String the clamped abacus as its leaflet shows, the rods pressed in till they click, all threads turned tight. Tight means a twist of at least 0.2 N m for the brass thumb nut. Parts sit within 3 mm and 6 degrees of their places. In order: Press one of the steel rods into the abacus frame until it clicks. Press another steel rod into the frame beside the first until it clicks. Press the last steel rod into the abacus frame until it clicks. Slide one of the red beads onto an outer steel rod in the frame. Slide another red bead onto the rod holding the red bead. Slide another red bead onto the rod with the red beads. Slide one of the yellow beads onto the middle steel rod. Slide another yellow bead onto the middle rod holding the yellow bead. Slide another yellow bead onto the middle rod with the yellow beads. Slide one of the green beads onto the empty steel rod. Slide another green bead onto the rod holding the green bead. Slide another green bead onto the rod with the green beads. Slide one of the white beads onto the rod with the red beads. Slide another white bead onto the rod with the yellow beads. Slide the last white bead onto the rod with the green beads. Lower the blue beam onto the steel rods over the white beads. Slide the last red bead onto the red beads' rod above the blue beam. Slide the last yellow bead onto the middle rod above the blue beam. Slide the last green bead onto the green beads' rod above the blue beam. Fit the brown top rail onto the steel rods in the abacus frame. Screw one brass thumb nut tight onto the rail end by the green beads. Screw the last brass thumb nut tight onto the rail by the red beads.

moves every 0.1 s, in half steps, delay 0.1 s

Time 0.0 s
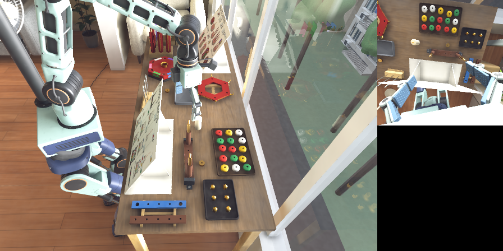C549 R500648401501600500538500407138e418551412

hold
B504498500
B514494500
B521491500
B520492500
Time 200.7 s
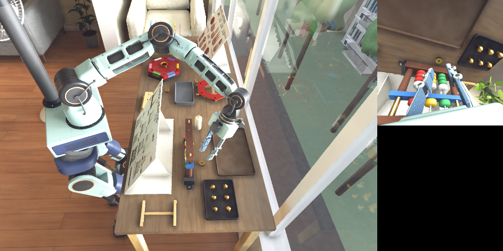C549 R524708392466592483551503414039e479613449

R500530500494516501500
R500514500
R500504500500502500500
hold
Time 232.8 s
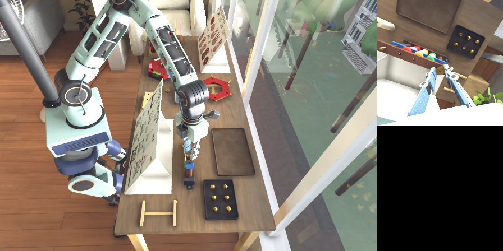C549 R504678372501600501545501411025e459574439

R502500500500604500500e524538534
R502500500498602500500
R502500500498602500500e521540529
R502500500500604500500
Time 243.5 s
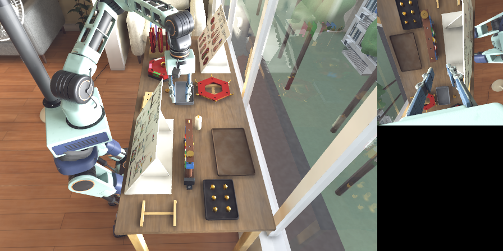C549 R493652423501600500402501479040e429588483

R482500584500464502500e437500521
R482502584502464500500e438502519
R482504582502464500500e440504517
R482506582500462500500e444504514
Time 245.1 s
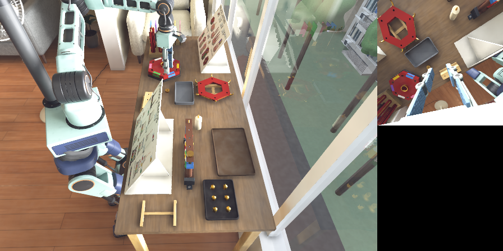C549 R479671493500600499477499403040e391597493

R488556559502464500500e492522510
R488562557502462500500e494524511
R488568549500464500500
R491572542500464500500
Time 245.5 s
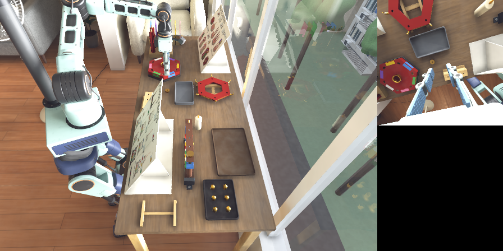C549 R476684505500600499505499400040e390602496

R492576536502464500500e502530512
R495576529502464500500e502532512
R496580521500464500500e506534513
R497580517500464500500e508534513
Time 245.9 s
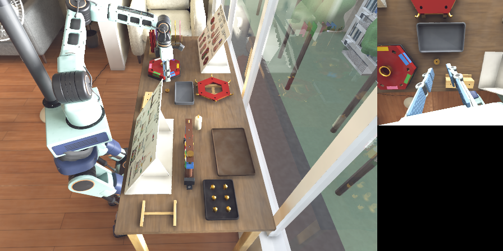C549 R475701512500600499533499405040e391610499

R498570511502470500500e508528509
R497556507502476500500e505524507
R499534504502484500500
R500516502500492500500
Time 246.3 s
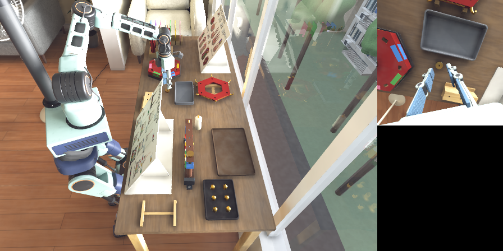C549 R475713514500600500549500413040e392614500

R500506500
hold
hold
hold
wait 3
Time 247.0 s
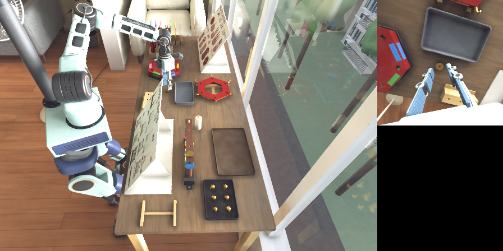C549 R475714514500600500551500414040e393615501

hold
R500512502
R500524502
R500536502
R500538502
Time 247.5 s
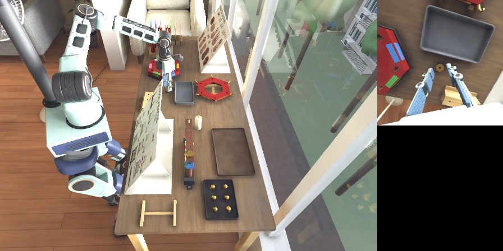C549 R475719515500600500551500414040e394618501

R500528500e501520504
R500512500
hold
hold
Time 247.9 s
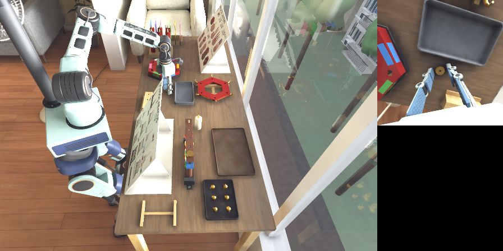C549 R475723515500600500551500414040e394620502

R500500500500500500474
hold
hold
hold
hold
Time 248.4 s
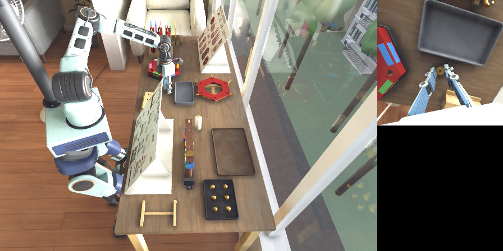C549 R475723515500600500551500414026e394620502

hold
hold
hold
R500482500
R500460500500498500500
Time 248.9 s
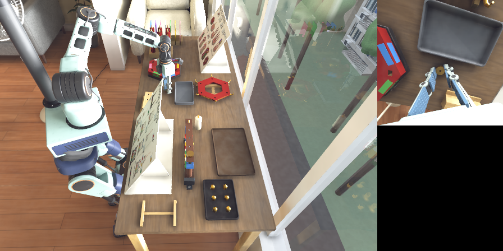C549 R475722515500600500551500414025e394619502

R501428496500492500500e490460490
R505406491500484500500e489450486
R506396479500478500500e493440481
R511396468500474500500e496436476
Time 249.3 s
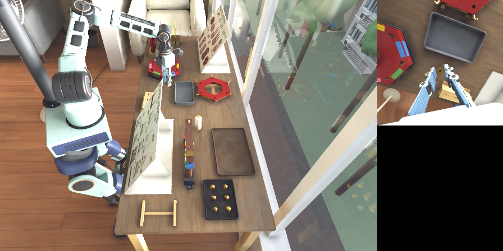C549 R475706513501600500558500418025e392612500

R514404453498474500500e504438475
R518416440498474500500e510444476
R524424427498472500500e516444475
R526436418498474500500e522448474
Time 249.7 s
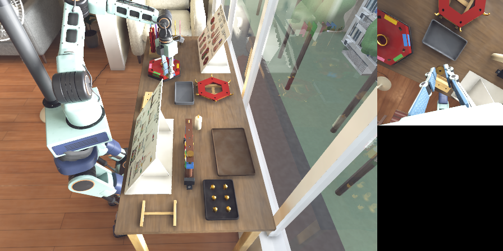C549 R479684499501600501575500434025e393595493

R529446410498474500500e528452473
R530456405498474500500e532456472
R532466403500474500500e536458471
R533472401500474500500e541462470
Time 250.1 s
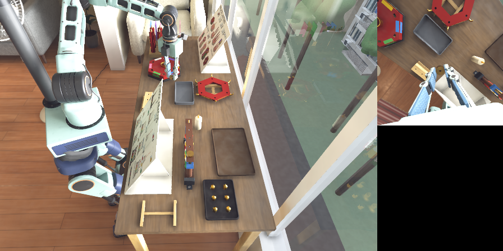C549 R485675481501600501585500448025e397587488

R533480399498474500500e545464470
R532484397498474500500e547466469
R531488399498474500500e551468467
R532492397498474500500e555470464
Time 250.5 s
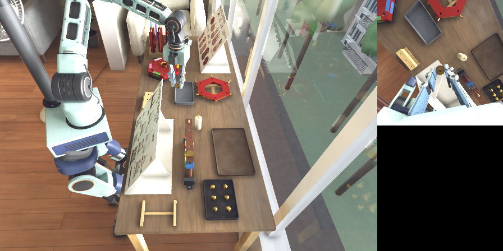C549 R492670456500600501595500468025e411576478

R532498397498474498500e558474461
R532502395500474498500e560478459
R530504397500474500500e563484456
R531506401498474500500e563488454
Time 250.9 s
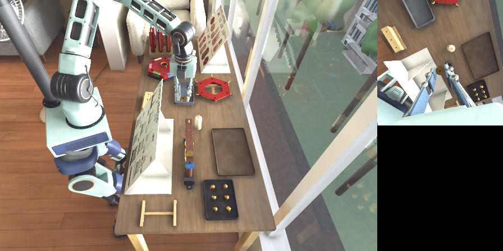C549 R498670436500600502599500485025e421572472

R526506418498478500500e552492462
R519506438498484498500e539496471
R510504466500492498500e522498484
R505502485
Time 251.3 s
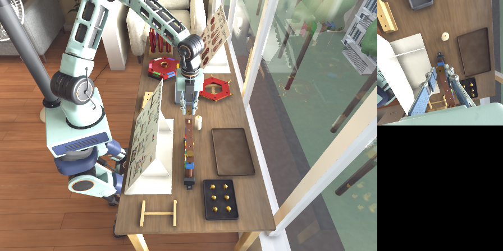C549 R503672419500600501600500500025e434570462

hold
R500500500498500500500
hold
hold
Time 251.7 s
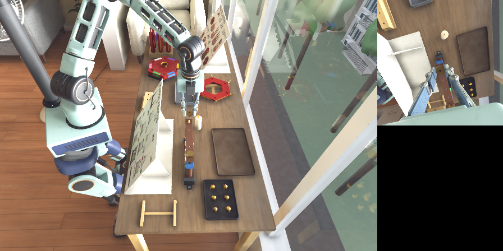C549 R504672418500600501600500501025e434570462

hold
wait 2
R500502488
R498506478502498500500
R498512480
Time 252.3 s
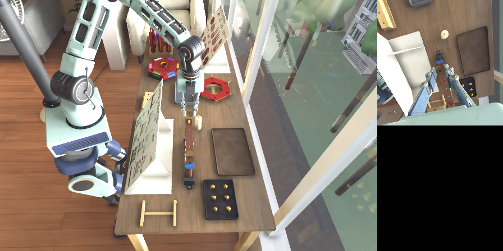C549 R504672417500600500600500500025e435570462

R498518488500500500500
R499518496
R500516498
R500516500
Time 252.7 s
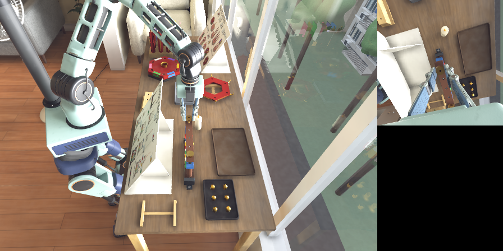C549 R503675414500600501600500501025e437570460

R500514500
hold
hold
R500504500500544500500e506522523
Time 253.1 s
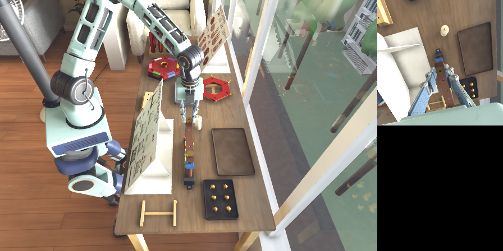C549 R503677414501600501600499501025e438571460

R500504500500588500500
R500504500500602500500e514544544
R500504500500602500500
R500504500500606502500e515550540
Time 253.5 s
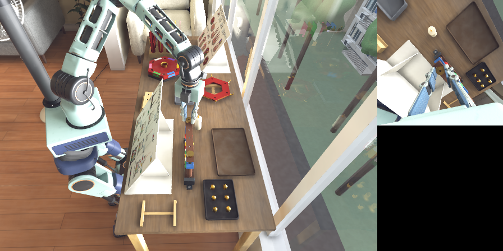C549 R503677414501600502588500452025e440576466

R500504500500606502500
R500504500498602502500e514548532
R500504500500600500500
R500504500500576500500e512536522
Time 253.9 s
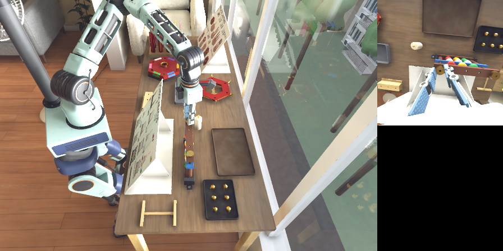C549 R503678414501600501519501402025e443588475

R500504500500550500500
R500504500500538500500
R500504500500536502500
R500504500500534502500e508520509
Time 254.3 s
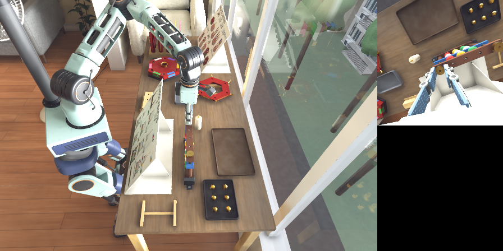C549 R503678414501600501484501401025e444591477

R500504500500538500500
R500504500500564500500
R500504500500590500500e511540516
R500504500500602500500
